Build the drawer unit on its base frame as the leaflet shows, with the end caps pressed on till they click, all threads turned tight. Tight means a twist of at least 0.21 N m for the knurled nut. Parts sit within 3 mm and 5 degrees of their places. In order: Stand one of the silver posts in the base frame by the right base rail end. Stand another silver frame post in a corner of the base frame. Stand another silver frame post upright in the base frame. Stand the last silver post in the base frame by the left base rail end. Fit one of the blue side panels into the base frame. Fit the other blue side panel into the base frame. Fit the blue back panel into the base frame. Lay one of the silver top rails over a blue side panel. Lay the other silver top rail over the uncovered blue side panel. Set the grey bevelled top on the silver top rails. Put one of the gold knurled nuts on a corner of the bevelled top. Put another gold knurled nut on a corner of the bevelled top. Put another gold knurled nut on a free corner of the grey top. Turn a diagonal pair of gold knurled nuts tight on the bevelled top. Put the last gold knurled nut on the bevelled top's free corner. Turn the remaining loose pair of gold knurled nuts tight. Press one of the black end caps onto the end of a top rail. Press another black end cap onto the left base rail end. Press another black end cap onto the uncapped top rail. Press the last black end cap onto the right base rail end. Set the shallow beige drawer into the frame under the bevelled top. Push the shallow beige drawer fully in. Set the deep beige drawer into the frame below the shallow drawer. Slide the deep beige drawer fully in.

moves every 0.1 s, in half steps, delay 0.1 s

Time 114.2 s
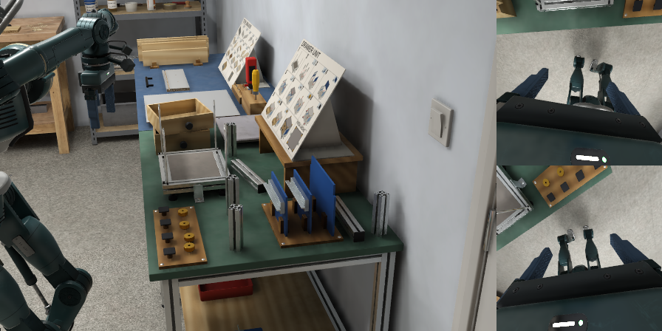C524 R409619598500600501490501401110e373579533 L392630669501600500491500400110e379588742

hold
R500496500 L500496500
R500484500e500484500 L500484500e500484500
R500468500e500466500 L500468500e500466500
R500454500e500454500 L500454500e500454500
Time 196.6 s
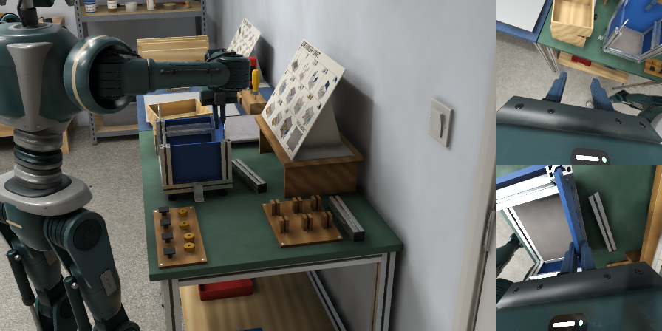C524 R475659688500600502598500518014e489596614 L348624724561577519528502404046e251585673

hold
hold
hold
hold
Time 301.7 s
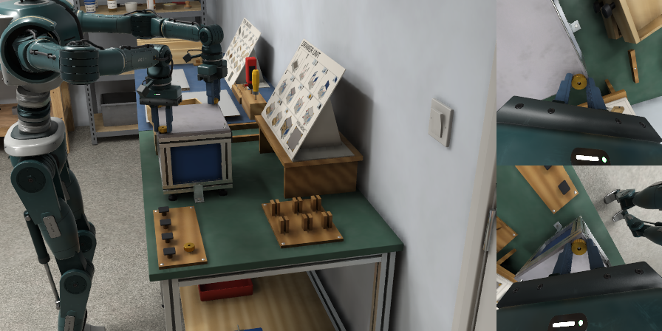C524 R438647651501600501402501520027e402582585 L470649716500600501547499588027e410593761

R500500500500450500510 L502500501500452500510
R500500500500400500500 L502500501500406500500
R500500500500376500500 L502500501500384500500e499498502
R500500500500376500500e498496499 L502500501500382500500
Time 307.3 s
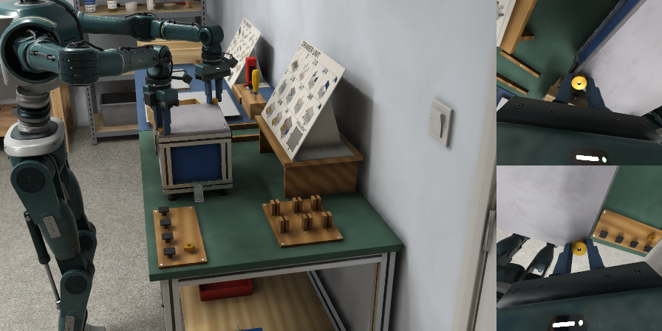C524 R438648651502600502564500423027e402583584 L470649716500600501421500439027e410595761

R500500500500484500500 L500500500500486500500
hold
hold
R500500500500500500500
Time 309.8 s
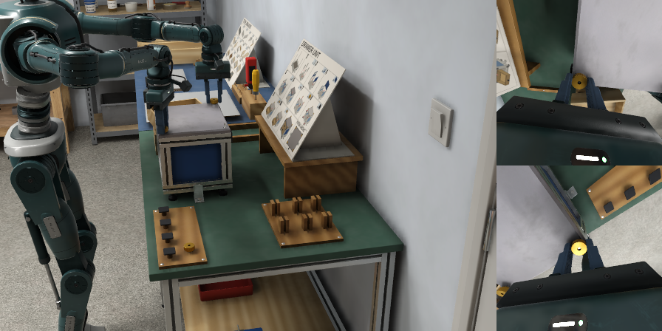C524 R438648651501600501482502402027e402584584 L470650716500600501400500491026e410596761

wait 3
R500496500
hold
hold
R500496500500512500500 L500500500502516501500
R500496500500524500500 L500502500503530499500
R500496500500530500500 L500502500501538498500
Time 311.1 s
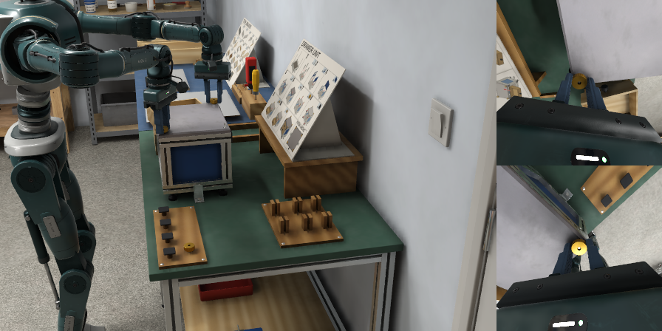C524 R438647651501600501463502407027e402584584 L470650716500600502402500517027e410595761

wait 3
R500496500
hold
hold
R500494500498512499500
R500494500498524499500
R500496500500528500500
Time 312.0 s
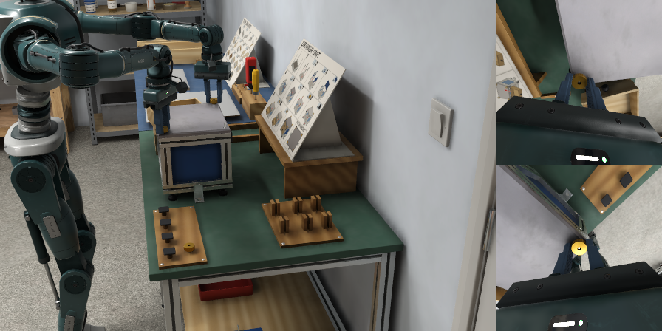C524 R438647651501600501460502408027e402584584 L470650716500600502402500518027e410595761

R500496500500526500500
R500496500500518500500
hold
hold
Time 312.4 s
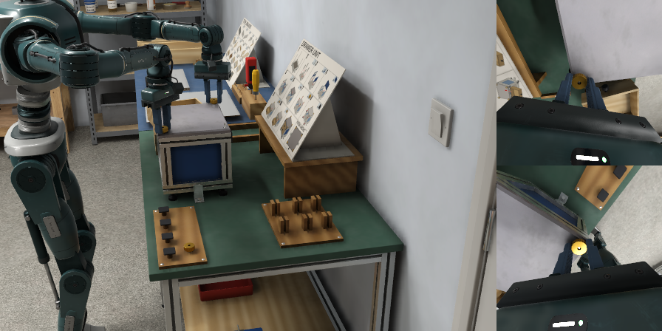C524 R438647651501600501445502416027e402584584 L470650716500600502402500518027e410595761

R500496500500512500500
R500496500500524500500
R500498500500530500500e498490499
R500498500500530500500
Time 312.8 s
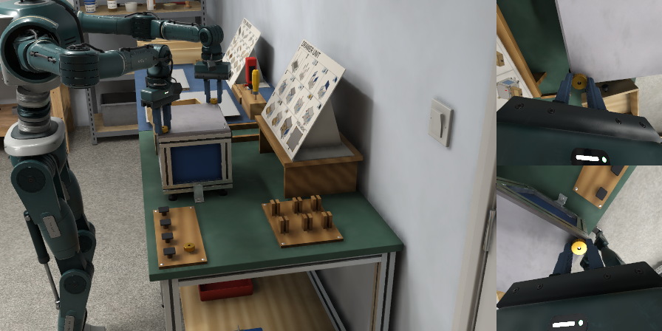C524 R438647651501600501439502420027e402584584 L470650716500600502402500518027e410595761

R500498500500520500500
hold
hold
hold
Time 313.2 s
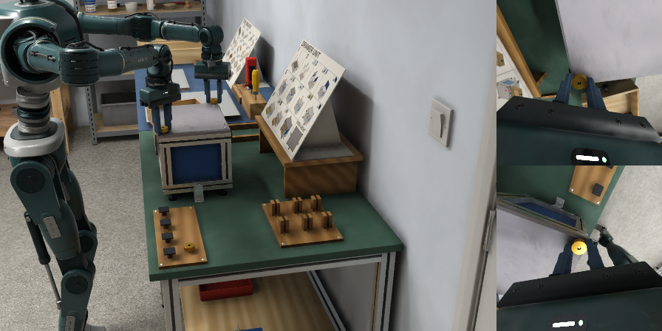C524 R438647651501600501430502429027e402583585 L470650716500600502402500518027e410595761

hold
hold
R501500498
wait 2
R501500498500512500500
R501500498500524500500
R501500498500530500500
R500500500500528500500
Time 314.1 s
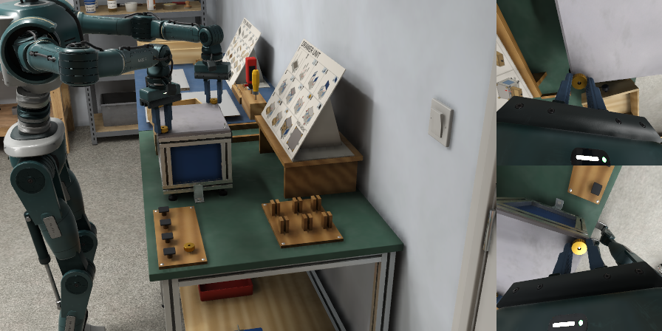C524 R438647651501600501425502434027e402583585 L470650716500600502402500518027e410595761

R500500500500518500500
R500500500500508500500
hold
hold
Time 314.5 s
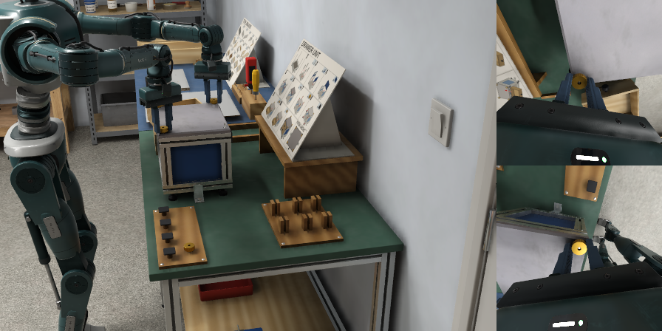C524 R438647651501600501417502444027e402583584 L470650716500600502402500518027e410595761

hold
hold
R499502502
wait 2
R499502502500512500500
R499502502500524500500
R500502500500528500500
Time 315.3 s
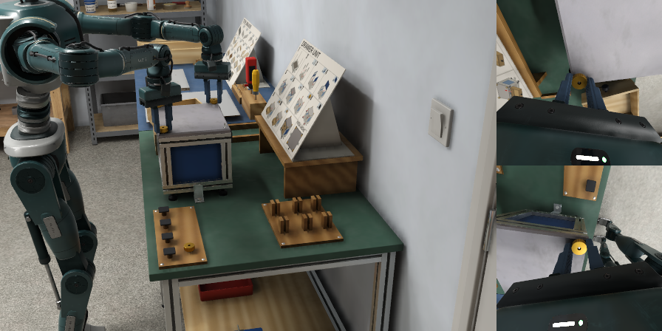C524 R438647651502600501414502449027e402583585 L470650716500600502402500518027e410595761

R500502500500526500500
R501502498500518500500
R500502500500510500500
hold
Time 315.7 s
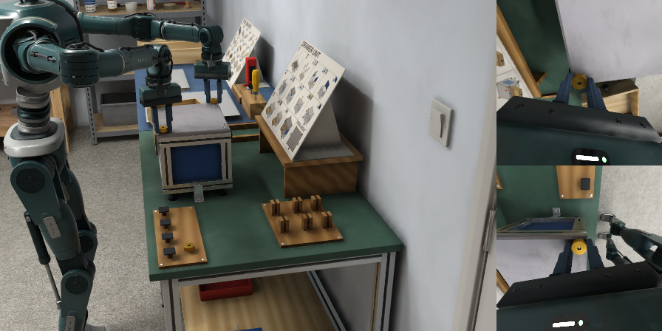C524 R438647651502600501408502461027e402583585 L470650716500600502402500518027e410595761

hold
R500502500500502500518 L500500500499500502517
hold
hold
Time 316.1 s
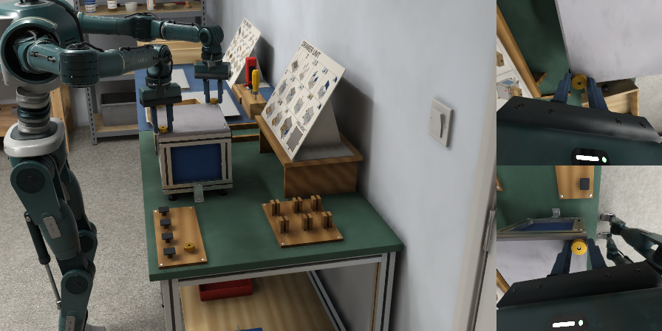C524 R438647651501600501407502462036e402584585 L470650716500600501402500518035e410595761

hold
R500496500 L500496500
R501478498 L500478500501498498500
R504466490500502500500 L497460501501492498500
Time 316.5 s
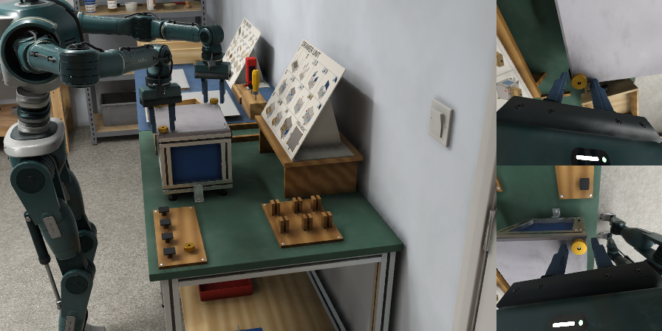C524 R438647651501600501407502463045e402584585 L470649716500600501402500518044e410595761

R513486461500514500500 L485462498501470498500
R523522427500528500500 L473476495500444500500e501488522
R527552404500536500500 L463490491500426500500
R531562399500538500500 L459496491500416500500
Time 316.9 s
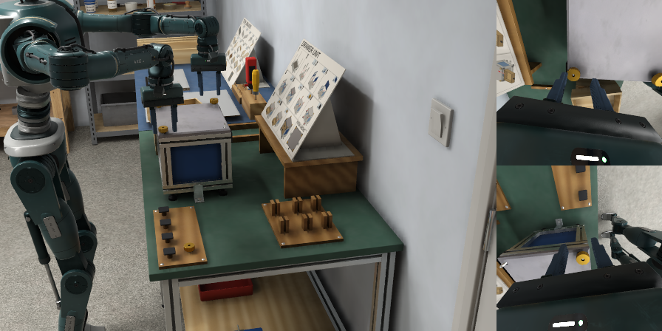C524 R441647641502600501403502475045e397584581 L466642716501600502400501491044e410593764

R530566396500538500500 L456500491500412500500
R531564394498538499500 L458498492500412500500
R531564394498538499500 L458498492500412500500
R532564397500538500500 L456498491500412500500
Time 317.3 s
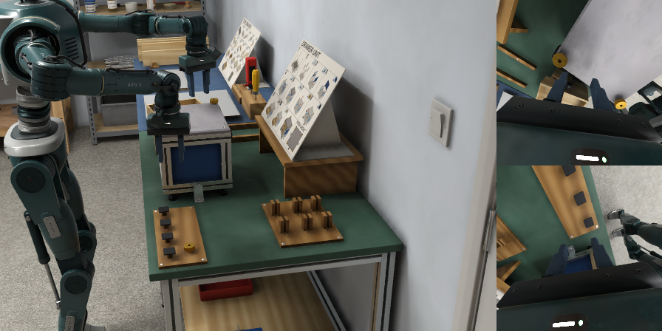C524 R447660619502600500400502503045e388588576 L458642714501600502424502435044e409595769

R532564397500538500500 L458498492500412500500e495508518
R532564397499538497500 L459498491498412499500e495506518
R532564397499538497500 L458498492498412499500
R532564397500538500500e526508512 L456498491499412502500
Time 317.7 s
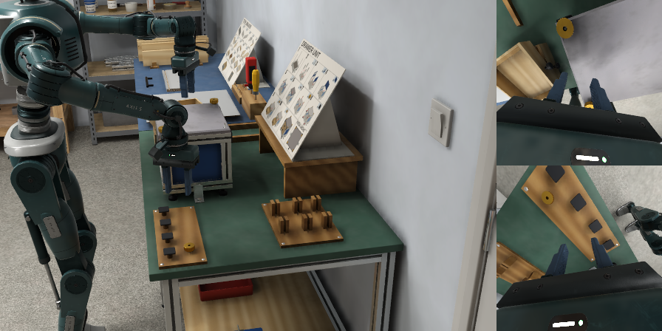C524 R454674597502600500405502530045e386591575 L449641712502600501477502403044e408597773

R529560405500536500500e534510517 L456498491499412502500e497498512
R530552415498532499500 L458498492500410500500e498488515
R519540436498524499500 L458498492500410500500
R513526456498516499500 L457498489500412500500e498494511
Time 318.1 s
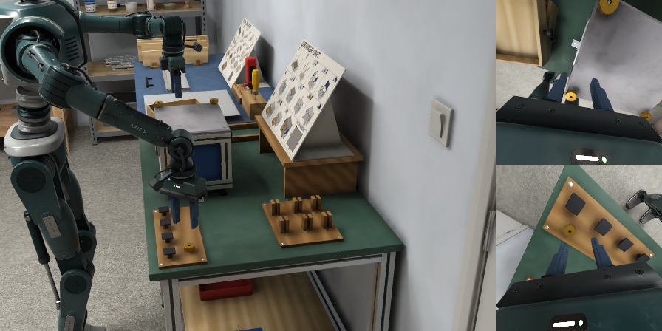C524 R460686578501600500415501553045e392593578 L440641710501600501539501408044e408597776

R508512479501508498500 L459498491500412500500e499486509
L458498492500412500500e498490511
L462498493500420500500
R499500502 L467500493500432500500
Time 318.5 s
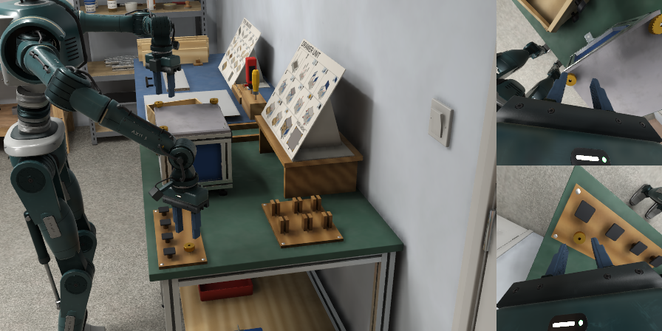C524 R461688573502600501418501557045e395595580 L431640708501600501585500448044e407595778

L475498494500450500500
L483498497499466502500
L491500499499482502500
hold
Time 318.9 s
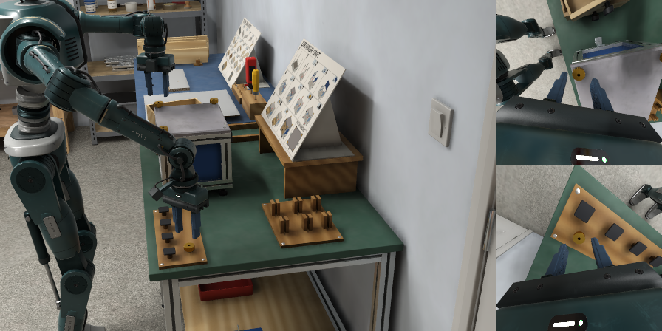C524 R461688574502600501418501557045e395595580 L426640707500600501598500479044e407597778

L500500500
hold
R500502500
R502514501
R503528502
R502540501
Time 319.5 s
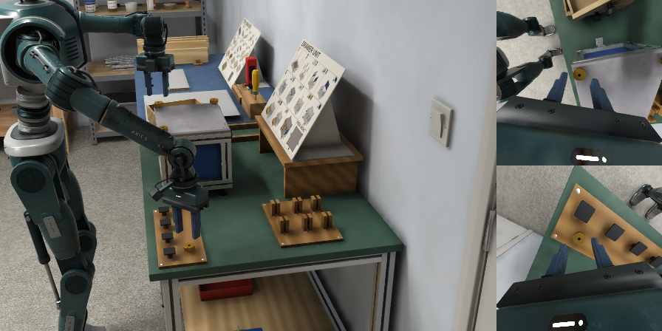C524 R461689574502600500418502557045e395596580 L426640707500600501598500480044e407597778

R502544501
R500540500
R500530500
R500516500
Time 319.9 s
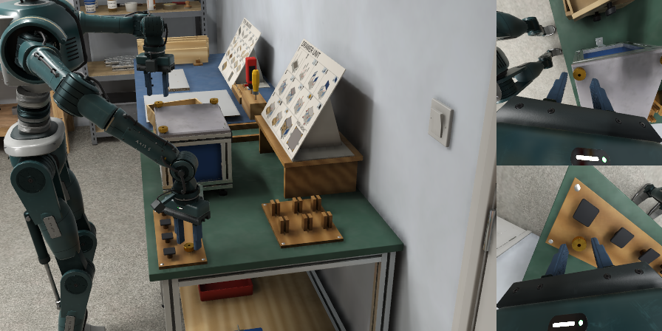C524 R461697574502600501418501557045e399600583 L426640707500600501598500479044e407597778

hold
hold
hold
R500500500500500500460
R500500500500500500460
